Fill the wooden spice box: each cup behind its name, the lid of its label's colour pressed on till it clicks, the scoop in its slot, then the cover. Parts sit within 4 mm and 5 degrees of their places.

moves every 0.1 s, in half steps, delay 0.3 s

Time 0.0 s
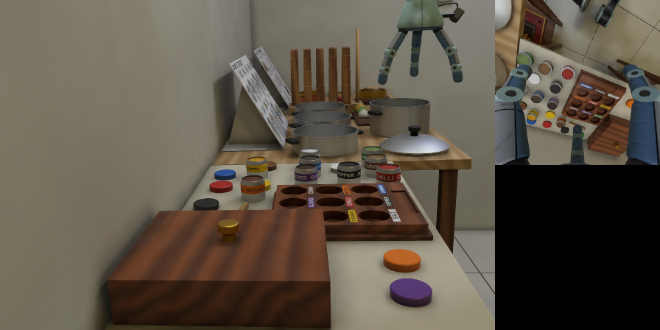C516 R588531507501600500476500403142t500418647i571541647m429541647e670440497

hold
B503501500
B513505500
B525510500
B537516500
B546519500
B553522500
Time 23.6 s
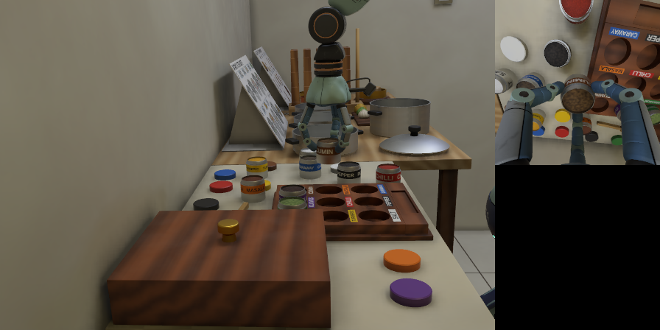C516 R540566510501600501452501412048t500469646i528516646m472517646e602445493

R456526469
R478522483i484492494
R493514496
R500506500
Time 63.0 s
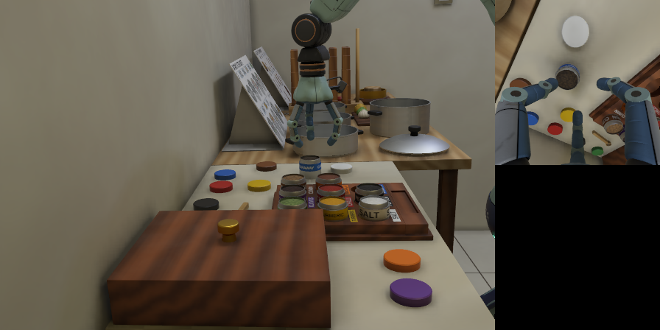C516 R537568536500600499502499400068t500458646i536521647m464521646e595451504

hold
hold
R500514500
R500530500
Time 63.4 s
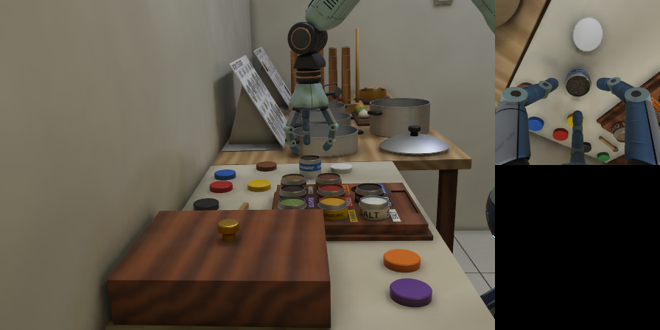C516 R536573541500600500502500400068t500458646i536521647m464521646e592453507

R499542502
R499544502t500506500i495497500m505497500
R499534502t500503499i495497499m504497499
R500522500t500515496i481489494m519489494
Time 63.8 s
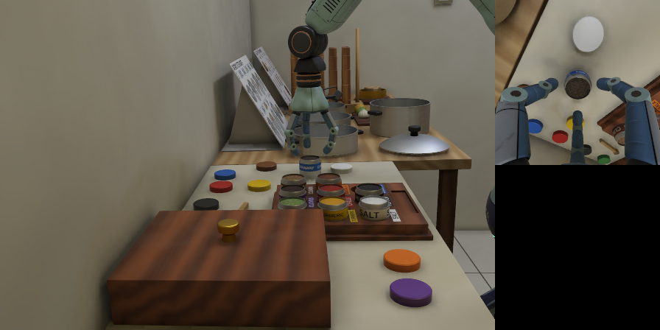C516 R536576541500600500502500400068t500458646i536521647m464521646e591454507

Rt500504500i496498500m504498500
Rt500502502i503502502m497502502
R500502500t500509498i488493497m512493497
Rt500523491i470483485m530483485
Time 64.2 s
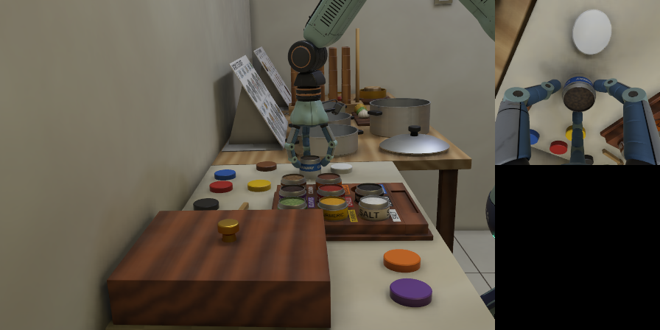C516 R535583542500600500502500400052t500465645i529517645m471517645e587458509

Rt500529485i462478475m538478476
Rt500525489i467481481m533481481
R500496500t500520491i472484485m528484485
R501482498t500518493i474485487m526484487
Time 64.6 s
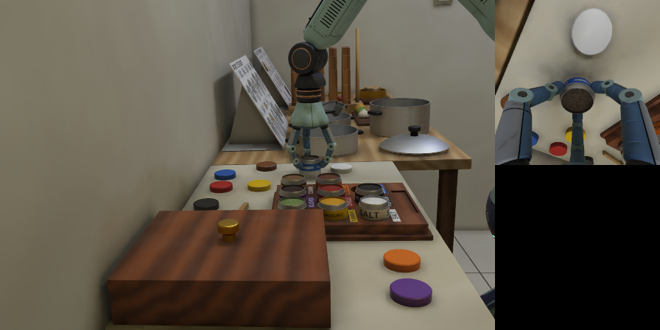C516 R535584542500600500502500400047t500468646i527516646m472516646e587458510

R504468493t500517493i476485488m524485488
R510452478
R517442459i476486488
R528448435t500519493i475485488m525486488
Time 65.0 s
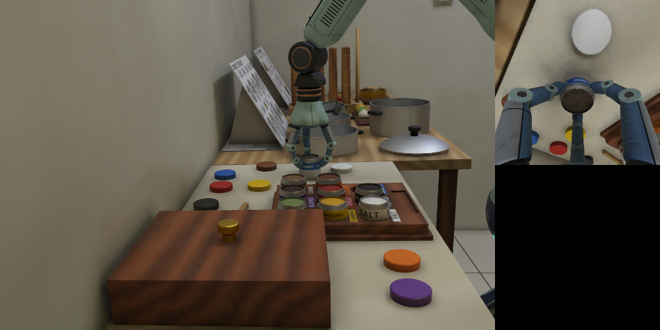C516 R535582542500600500502500400047t500468645i527516646m473516646e588457509

R534462417t500520493i474485487m526485487
R538478408
R540490405
R541496403
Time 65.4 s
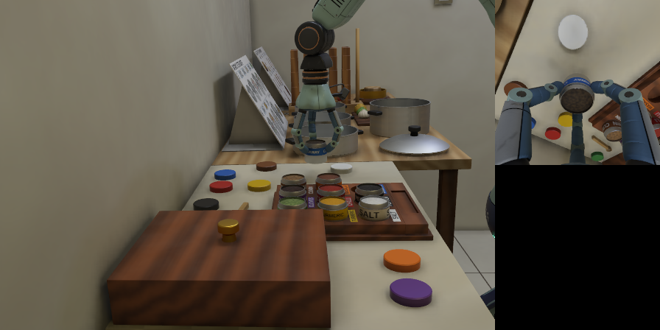C516 R539572533500600500502500400047t500468645i527515646m473516646e596449502

R540500405
R539504406t500519493i476485488m525486488
R536508414
R527512432
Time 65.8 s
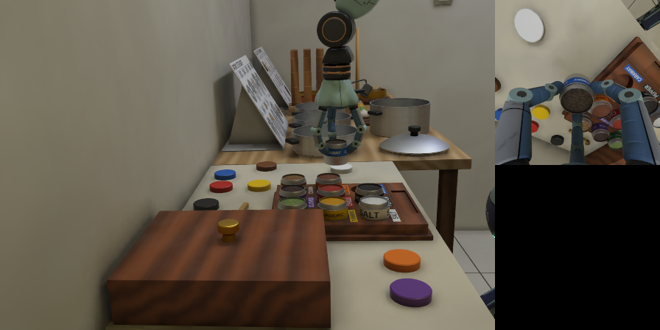C516 R547568515500600501502501400047t500468645i527515646m473515646e606443493

R520518451
R509516475
R503512492
R500506500i476486488m524485488
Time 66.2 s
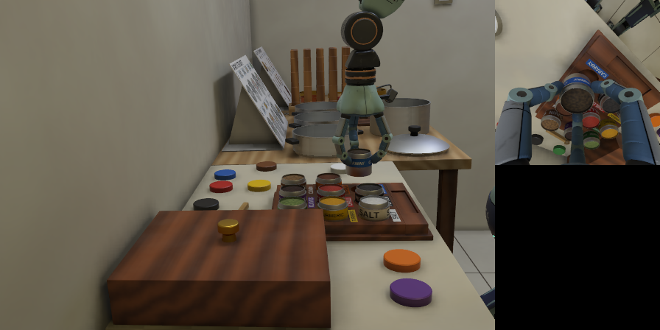C516 R556570494500600501502501400047t500468645i527515646m473516646e612440488

hold
hold
R500510500
R500520500
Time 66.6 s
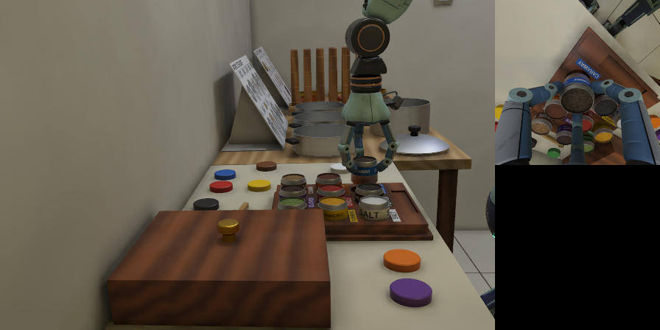C516 R557573491500600501502501400047t500468645i527515646m473516646e610441488

R500524500
R500522500
R500524500
R500526500t500514495i482489492m518488492
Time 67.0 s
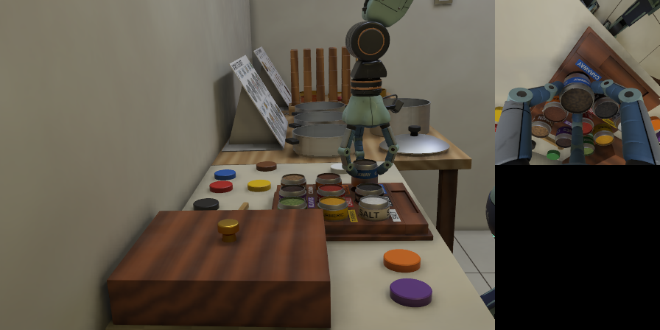C516 R557575491500600500502500400047t500468645i527515646m473515646e608442488

R500518500t500505499i493496498m507496498
R500510500t500499500i501500500m499500500
Rt500497500i503501500m498502500
Rt500496500i503502500m497502500
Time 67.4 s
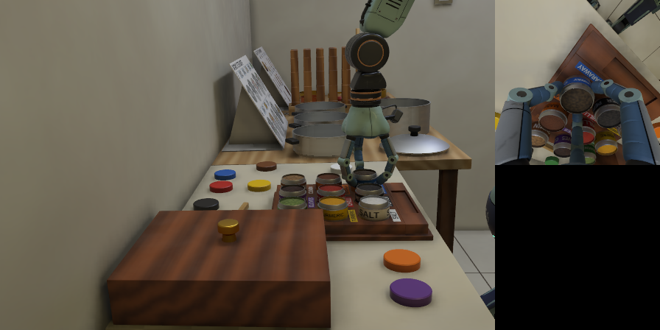C516 R557580491500600500502500400047t500468645i527515646m473515646e603444489

hold
Rt500499500i503502500m498501500
Rt500499500m498501500
Rt500499501i502502501
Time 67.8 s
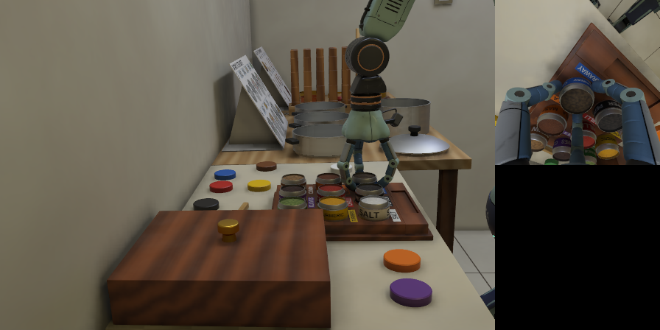C516 R557582491500600500502500400054t500464646i530516646m470517646e602444489

R500498500i502501501m498501501
R500488500t500499501
R496474500t500494500i505503500m494504500
R480462494500498500500t500492500i506504500m494504500
R457458489500494500500
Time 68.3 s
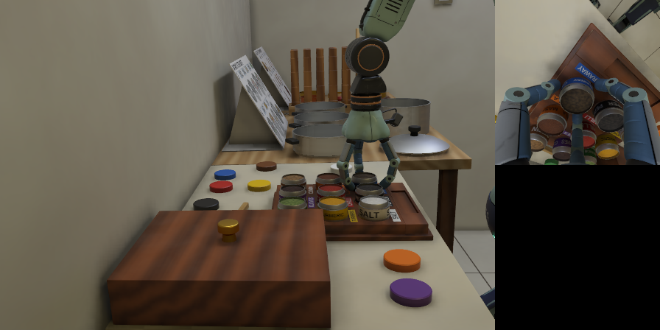C516 R557581491500600500502500400061t500462647i533519647m467519646e602444489

R428468482500492500500
R406482475498490499500
R397492472498488499500
R397498472500488500500
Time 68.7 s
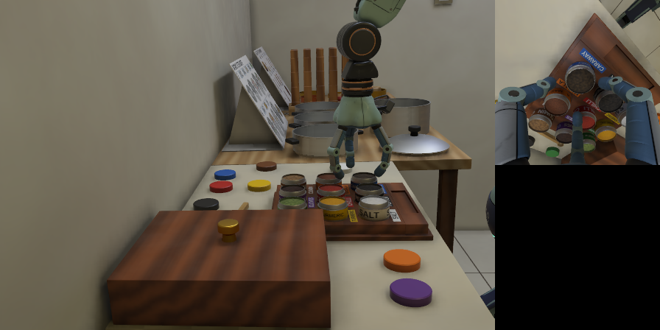C516 R550573489500600500505500400074t500454647i539522647m461522647e606442488

R399500473501488503500
R398500474499488502500
R396502473499488502500
R396502473499490502500
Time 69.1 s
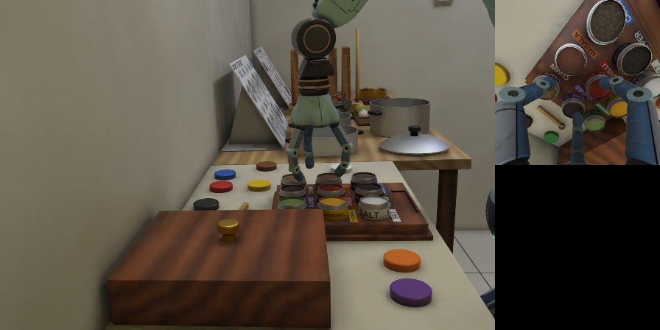C516 R528572483501600500514500401075t500454647i539523647m461523647e594449486

R397502472499488502500
R397504472501488503500
R396508473501488503500
R398510474499488502500
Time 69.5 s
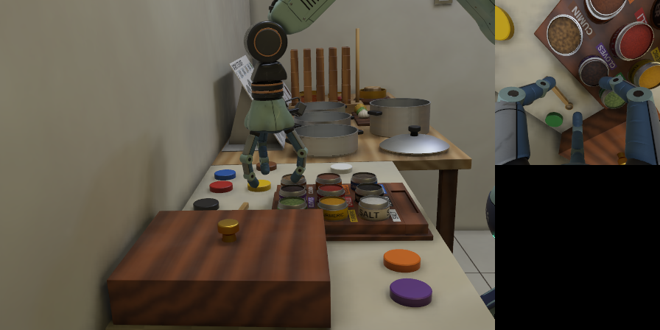C516 R508572478501600500521500402075t500454647i539523647m461523647e580459484

R398516474499490502500
R404524476501490503500
R426532481501492503500
R454536487499494502500
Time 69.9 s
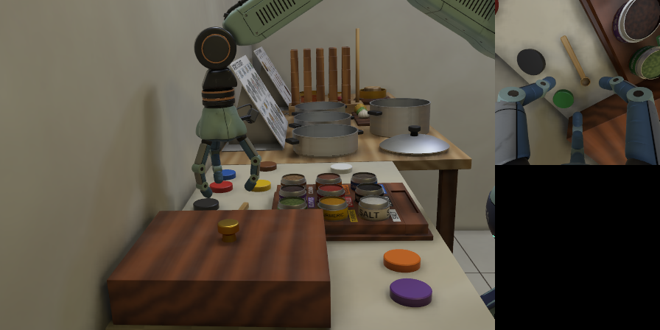C516 R486573472501600500530500405075t500454647i539523647m461523647e565476480

R477530495
R491518499
hold
R500502500
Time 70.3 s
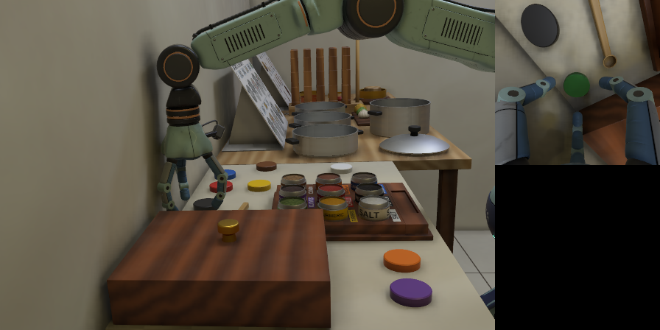C516 R470579468501600500536500407075t500454647i539523647m461523647e554497476

hold
hold
R501510498
R501522498
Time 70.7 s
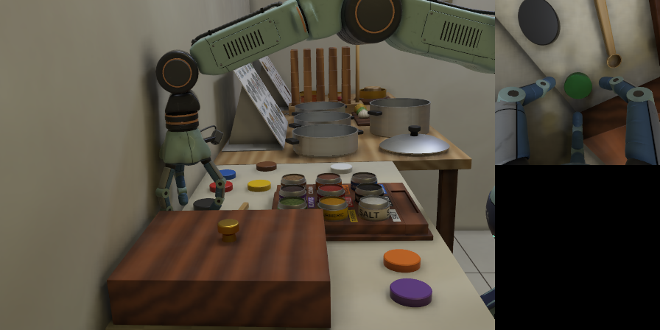C516 R469582468500600500536500407075t500454647i539523647m461523647e553500476

R501532498
R503536499
R503530499
R500518500
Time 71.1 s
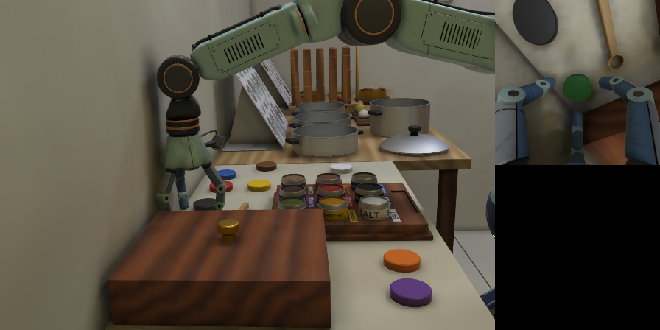C516 R469585467500600500536500407075t500454647i539523647m461523647e553500476

hold
hold
hold
R500504500t500512500i490494500m510494500
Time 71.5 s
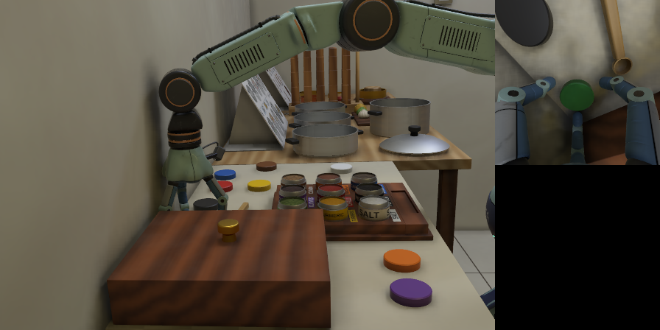C516 R470590467500600500536500407076t500454647i540523647m461523647e553503476

hold
Rt500511500i490494500m510494500
Ri495497500m505497500
Ri496497500m503498500
Rt500511497i486492496m513492496
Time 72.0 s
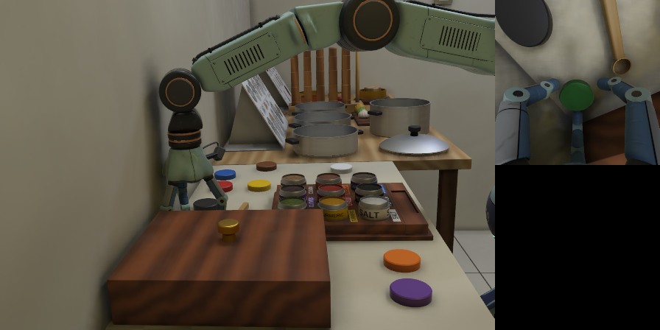C516 R470590467501600500536499407061t500463647i535520647m467519647e553503476

Rt500521492i474485489m525485488
Rt500522491i473484487m527484486
Rt500517494i478488491m522488491
Rt500514495i482490493m518490493
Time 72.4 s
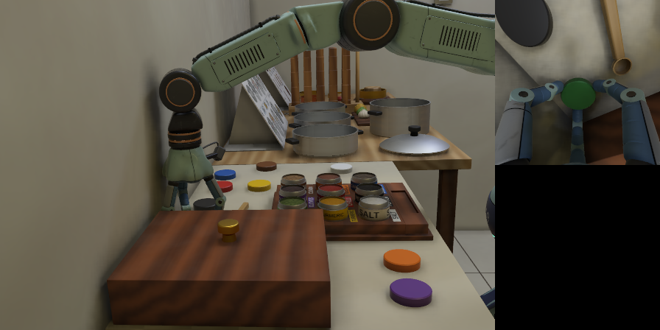C516 R470590467500600500536500407050t500468647i530517646m471516647e553503476

Rt500512496i484491494m516491494
Rt500511496i485492495m515492494
Rm514493495
Rt500505498i493496498m508496498
Rt500501500i499500500m501500500
Rt500498500i502501500m498501500
Rt500496500i503502500m497502500
Rt500494500i505503500m496503500
Rt500494500i505503500m495503500
Rt500494501i505503501m495503501
Ri505503501
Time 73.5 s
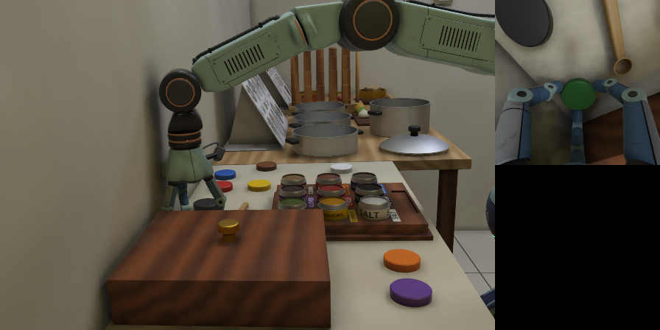C516 R470590467500600500536500407053t500466646i531518646m470517646e553503476

Rt500503501i497499501m503499501
Rt500505500m504498500
Rt500506500i496498500
Rt500506500i496497500m505497500
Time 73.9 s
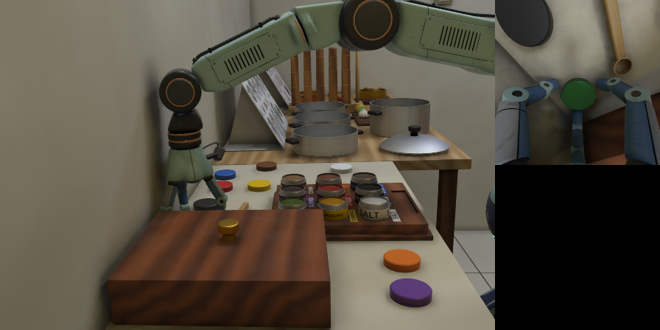C516 R470590467500600500536500407065t500460647i535520646m466520646e553503476

Ri496497500
Ri496497500
Rt500502499i499499499
Rt500510497i489494497m512493496
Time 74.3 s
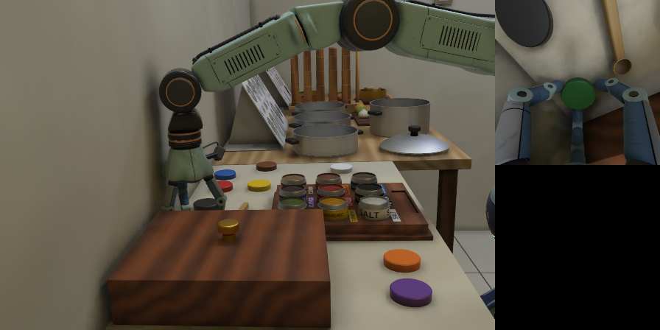C516 R470590467500600500536500407056t500465647i533519647m470517647e553503476

Rt500517494i480489493m520488492
Rt500518494i478488492m522487491
Rt500516495i480489493m519489492
Rt500514495i483491494m517491493
Rt500512496i485492495m515492494
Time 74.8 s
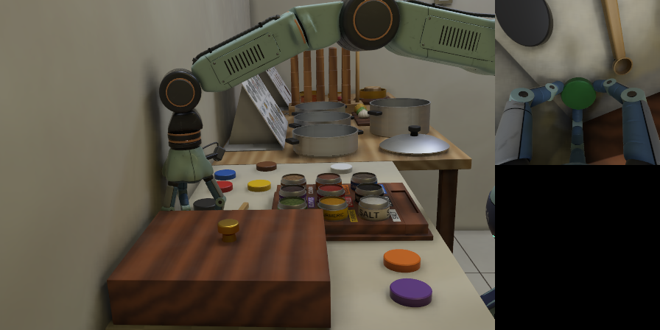C516 R470590467500600500536500407050t500468646i530517646m472516646e553503476

Rt500510497i486493496m514493495
Ri487493496m513493495
Rt500505498i493496498m507496498
Rt500501500i500499500m501500500
Rt500498500i502501500m498501500
Rt500496500i503502500m497502500
Rt500492500i506503500m494504500
Rt500492500i506504500m493504500
Rt500493500i506504500m493504500
Rt500495500i505503501
R500496500t500491500i510506501m490505500
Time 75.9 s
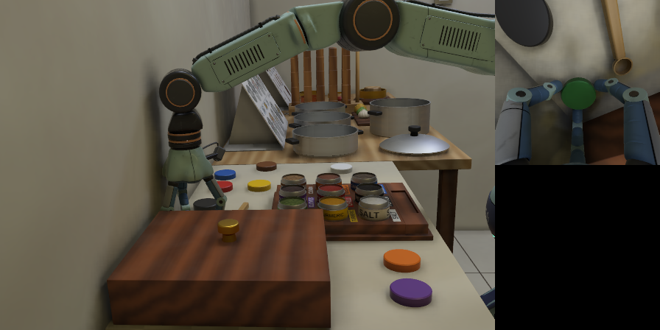C516 R470590467500600500536500407057t500464646i533519646m469518646e553503476

R500482500t500494500i510506501m491505500
R498470499t500499500i505503500m497502500
R500462500i497498500m502499501
R500468500i495497500
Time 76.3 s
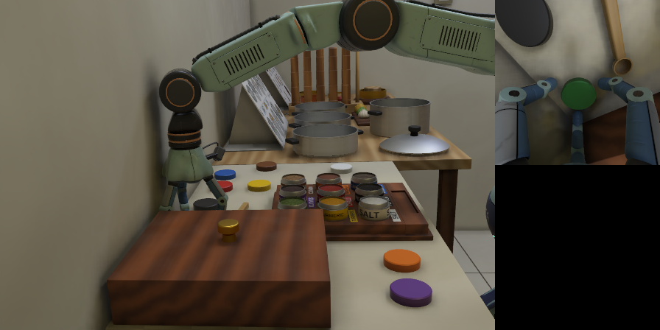C516 R470590467500600500536500407070t500456646i538522646m463521646e553503476

R500480500m502499500
R500490500
hold
hold
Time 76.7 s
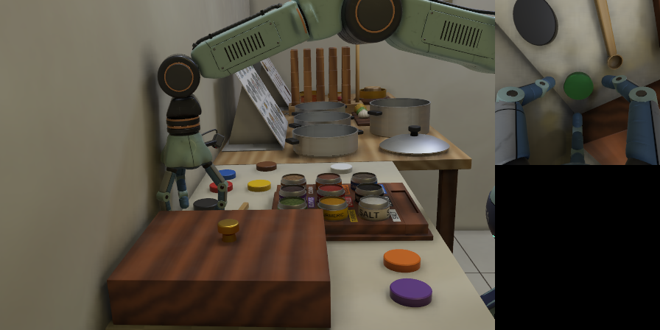C516 R470583467500600500536500407079t500453646i542524647m459523647e554499476

hold
R500500500500504500500
R500500500500506500500t500503500i497498500m503499500
R501500498500508500500t500508499i490494498m510495498
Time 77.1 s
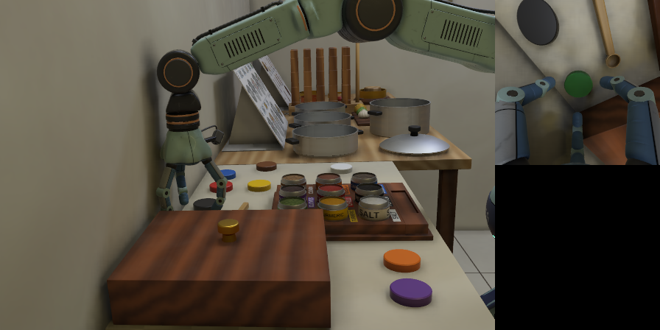C516 R470582467500600500536500407077t500454646i541523647m460523646e554499476

R501500498500510500500t500503500i497498500m502499500
R503500499500510500500t500510499i488493498m512493498
Rt500498501i503502501m497501501
R500500500500502500500m496502501
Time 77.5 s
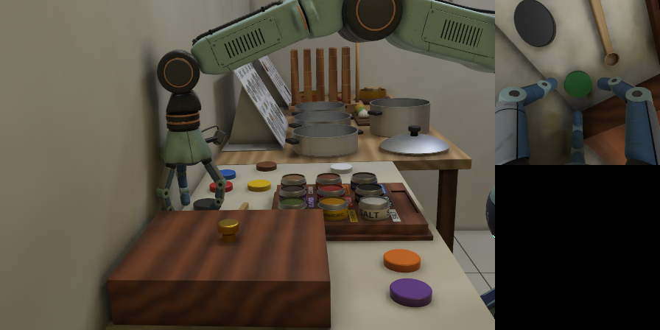C516 R470582467500600500533500405069t500457646i537521646m464521646e554499476

hold
hold
hold
R503512499t500499500i501501500m499501500
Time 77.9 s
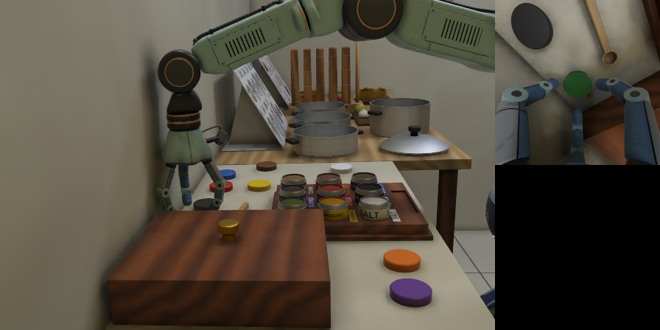C516 R470582467500600500528500404067t500458647i536521647m465520646e554498476

R503524499
R500532500
R500534500m499500500
R502528501
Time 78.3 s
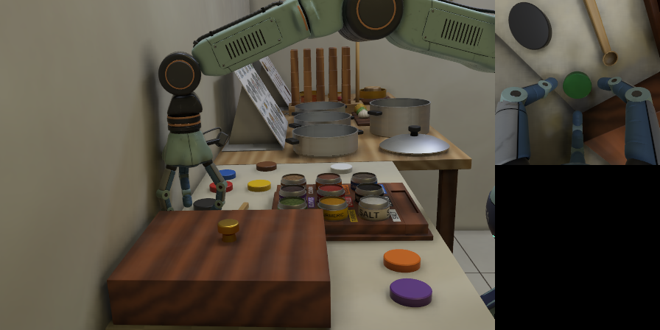C516 R470584467500600500528500404070t500457647i537522647m463522647e554498476

R500518500
R500508500
hold
Rt500506500i495497500m505497500
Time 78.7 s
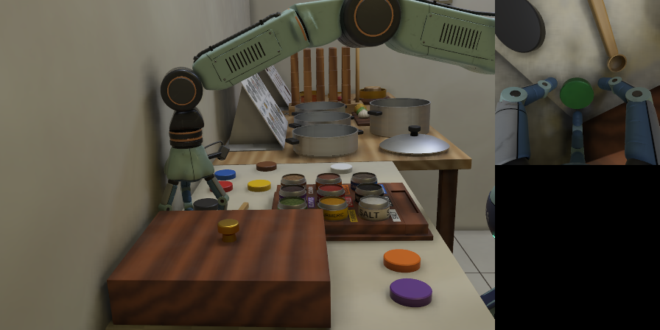C516 R470590467500600500528500404071t500457647i538522647m462522647e553501476

Rt500504499i496498499m504498499
Rt500516496i480488495m520489495
Rt500528490i465480484m535480484
Rt500535484i459476475m540477475
Rt500532485i463478477m537479477
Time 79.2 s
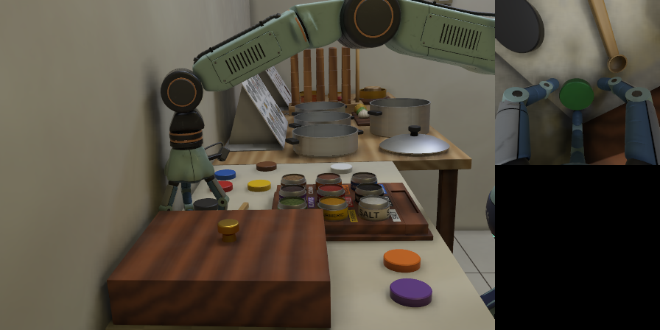C516 R470590467500600500528500404066t500460647i536521646m465520646e553502476

Rt500531486i464479478m536480478
Rt500530487i466479480m534480479
Rt500529487i467480480m533480480
R500500500t500528488i468480481m532481481
R501486498t500527489i468480482m532481482
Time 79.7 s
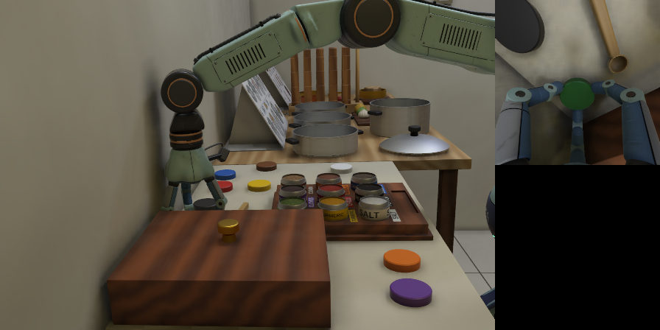C516 R470590467500600500528500404048t500468645i527516644m473516645e553501476

R503466499500502500500i468481482
R510442499500506500500m531482483
R519428496500510500500
R536424492500518500500t500526489i469481483
R553430491500528500500
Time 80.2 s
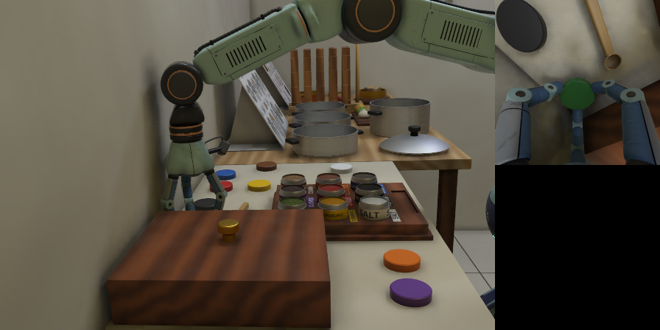C516 R471585467500600500527500404048t500467645i527516645m473516645e554499476

R560450491500534500500t500525490i470481484m530482484
R563468491500534500500
R564482489499534497500
R564490489499534497500i470481484m529482484
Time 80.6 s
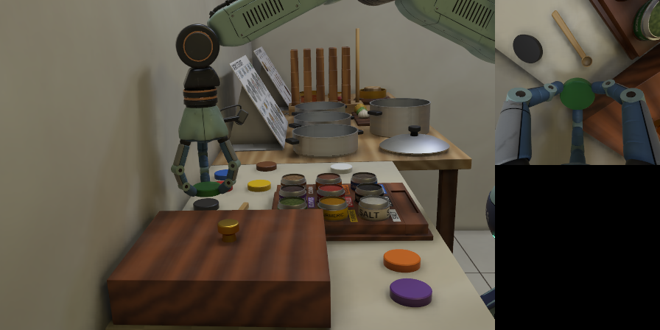C516 R480570465499600500511500401048t500468645i528516645m473516645e561483476

R564496489499534497500t500524490i471482484
R564498489500534500500
R564500489500534500500m528483485
R564502489499534497500
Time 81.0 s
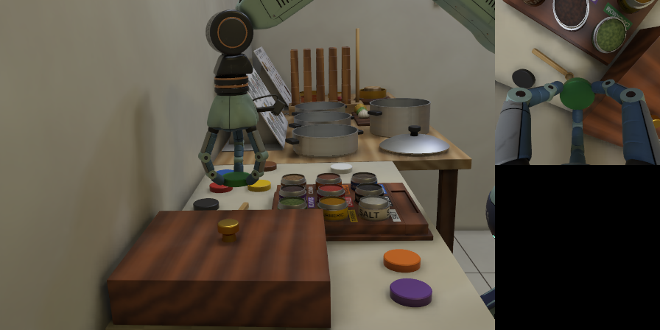C516 R494567463499600500484500401048t500467645i528516645m473516645e571468477

R559504490499534497500
R554506490498530499500
R546512492498524499500
R532516495501518498500
